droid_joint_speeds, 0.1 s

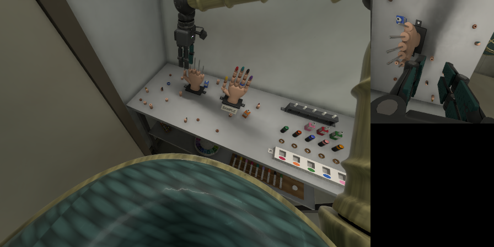R joints 122 -3 68 83 -54 -74 -13, 678 277 996, 1 0 -100, -100 5 -1, 35. Torso joints 531. Camera 115 29 1367, 51 23 -83, 41 -91 0

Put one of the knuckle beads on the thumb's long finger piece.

[0.03, 0.27, -0.13, 0.66, -0.17, 0.33, 0.27, 0.69, 0.024]
